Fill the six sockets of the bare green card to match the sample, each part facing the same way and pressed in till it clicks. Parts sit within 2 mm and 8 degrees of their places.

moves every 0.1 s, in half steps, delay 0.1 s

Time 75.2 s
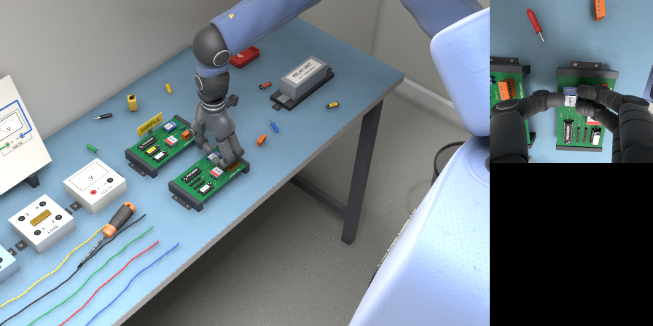C548 R483837563500600500574500433017t500478658i515518659m485518659e573699595

Rt500497500
R501494496i500505501
R502482496499500504500
R504466499499500508500i500503501m500501500
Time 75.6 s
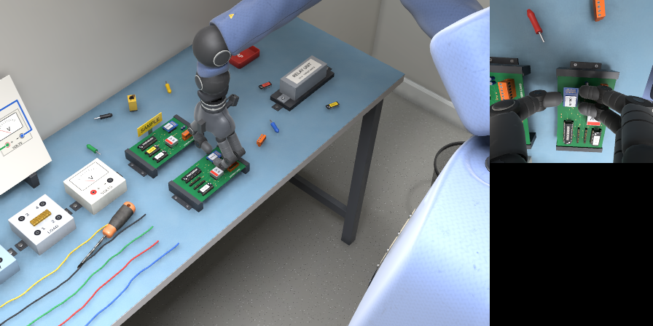C548 R483837563500600500574500433026t500474658i515522659m485523659e573698595

R512450504500498518500
R521444509500496530500m500501501e611484533
R530450514501494538500m500501501e637484534
R536458515501492538500m500501501e647500531
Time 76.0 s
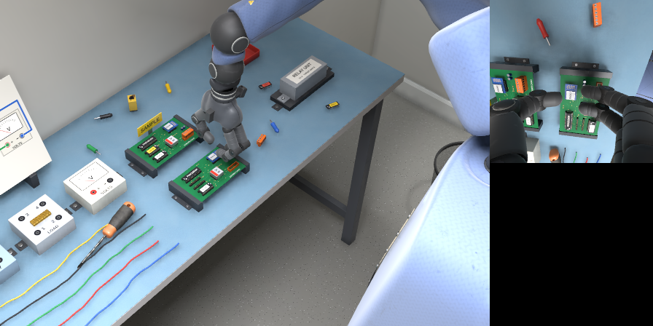C548 R485828564487599500575510434028t500474658i515525660m485523659e588695599

R549460525504488533500e654514526
R564464537507484523500e651516518
R571478542509482507500e614506507
R570498539509482491500e566508503
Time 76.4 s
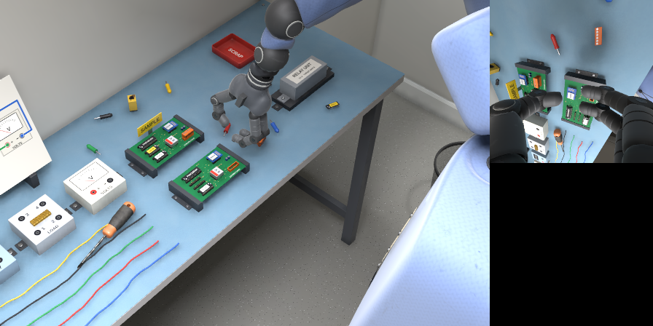C548 R497819571463593501576531443028t500474658i515525660m485524660e624694604

R552514531507484475500e500498500
R535522527503490462500
R522526517499494458500
R515530510499494460500
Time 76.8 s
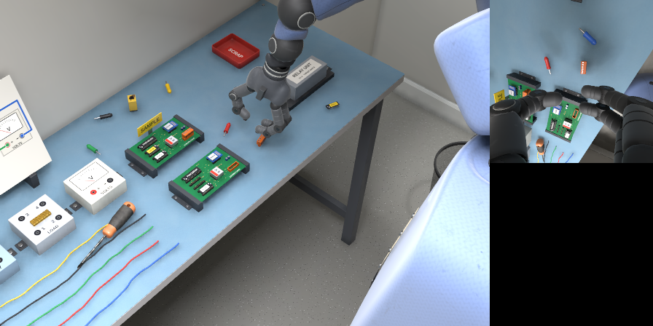C548 R508822578478597502585520452028t500474658i515525660m485524660e621693604

R511532506498496469500
R506526503500500482500
R504516499501500492500
hold
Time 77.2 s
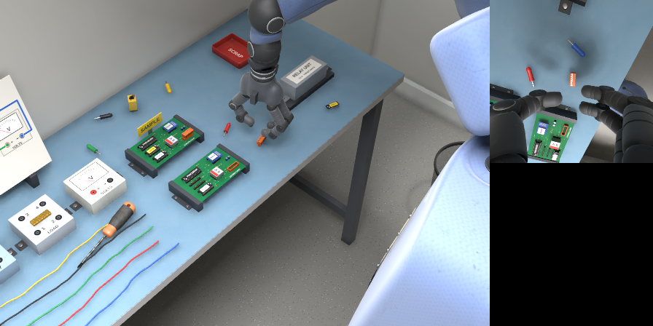C548 R511829580499600500589501454028t500474658i515525660m485524660e605692602

R501498496
hold
hold
hold
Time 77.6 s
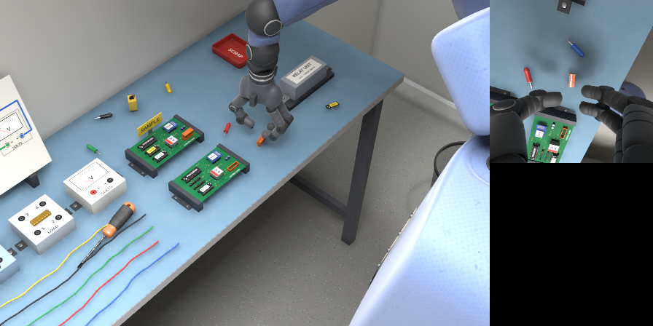C548 R511829580500600500589500454028t500474658i515525660m485524660e605692602

hold
R505514505t500505500i500495500m500495500
R511530511
R510540513e509544509
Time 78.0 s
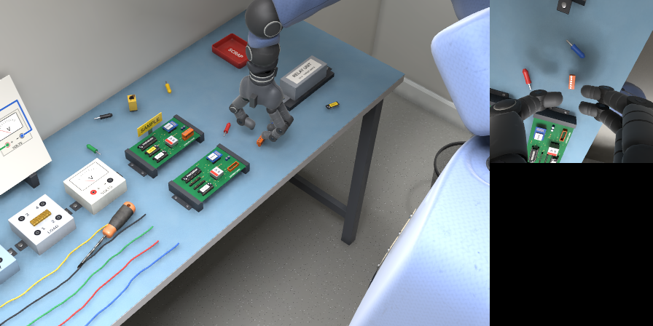C548 R512832581500600500589500455024t500476658i515523660m485522660e605693602

R507536511500502500500t500499500i500499500m500499500e507552509
R505522505t500502499i500498499m500498499e509538507
R502506498t500499500i500499500m500499500
Rt500503499i500497499m500497499
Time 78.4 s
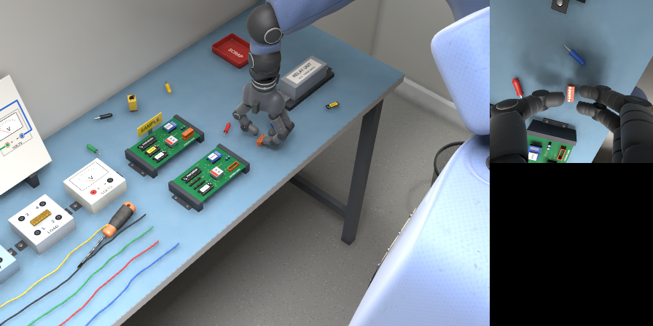C548 R513839583500600500589500454019t500479658i515520659m485519660e606701604

Rt500501501i500499501m500500501
R500506498t500503500i500499500m500498500
R500514500t500500501i500501501m500501501
R500510498m500501500
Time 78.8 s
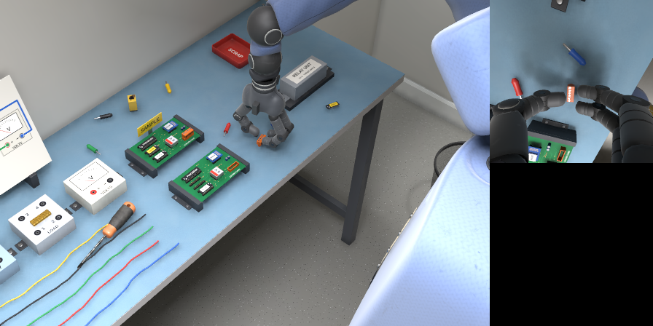C548 R513840583500600500589500454015t500480658i515518660m485518660e606702604

R500502498
hold
hold
Rt500504500i500496500m500496500
Rt500505500i500495500m500495500
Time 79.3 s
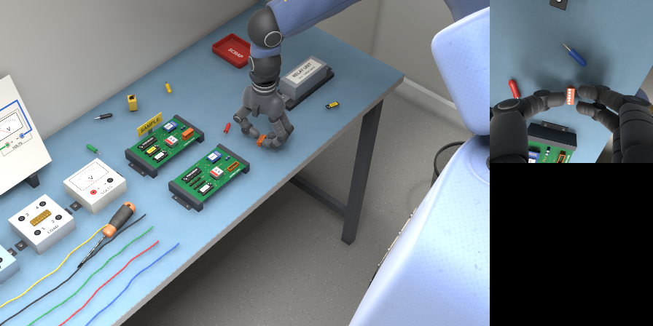C548 R513841583500600500589500454016t500480658i515518660m485518660e606703604

Ri500495500m500495500
Rt500504500i500495500m500495500
Rt500503500i500495500m500495500
Rt500499500i500499500m500499500
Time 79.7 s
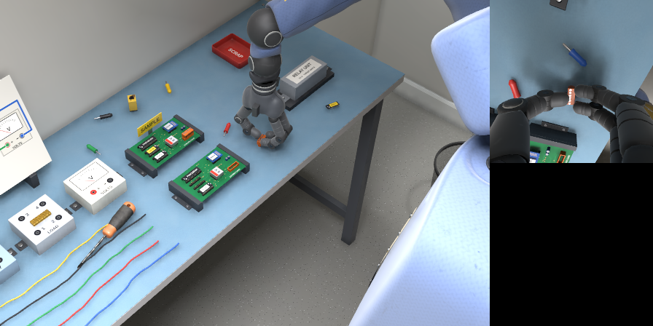C548 R513841583500600500589500454006t500485659i515514660m485514660e606703604

Rt500502498i500498498m500498498
Rt500505496i500496497m500496497
R500496498t500508495i500495497m500495497
R500490498
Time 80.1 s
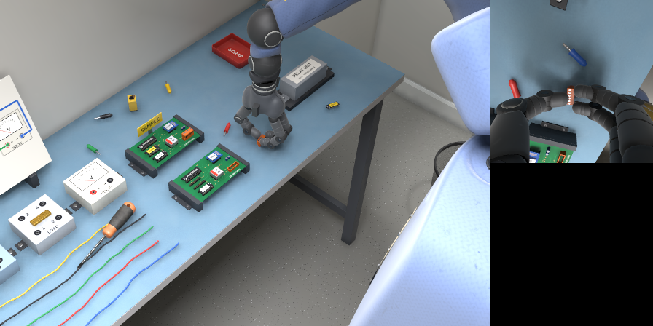C548 R513841583500600500589500454006t500484659i515513660m485513660e606703604

R501484496t500509495i500493497m500493497
R501476496
R500470498
R500478498
